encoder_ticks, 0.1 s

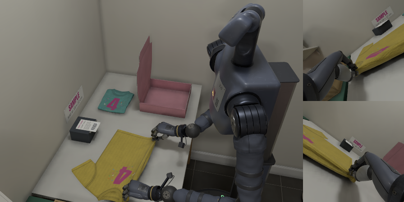R joints -29 15 -30 105 -80 -52 96, 359 -195 49, 51 -20 -84, 78 -30 55, 0, tips 13 41 124, 22 49 125, 3 52 127, -13 47 122, -28 49 109. L joints -7 25 -28 93 -30 -8 51, 491 137 48, 51 -21 -83, -78 31 -55, 0, tips 16 -37 125, 21 -51 126, 8 -50 125, -13 -47 122, -27 -49 109. Torso joints 812. Base. Camera 417 977 1264, -3 -77 -63, -100 3 0
1720,2219,1711,3248,1135,1460,3140,0,13,41,124,22,49,125,3,52,127,-13,47,122,-28,49,109,1971,2330,1728,3108,1706,1961,2626,0,16,-37,125,21,-51,126,8,-50,125,-13,-47,122,-27,-49,109,812,0,0,2048

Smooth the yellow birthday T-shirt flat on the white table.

1703,2216,1694,3226,1085,1447,3192,0,21,82,100,18,26,113,5,36,118,-13,47,122,-28,49,109,1922,2307,1773,3109,1679,1999,2612,0,21,-79,100,18,-25,113,5,-39,119,-12,-47,122,-27,-49,109,812,0,0,2048
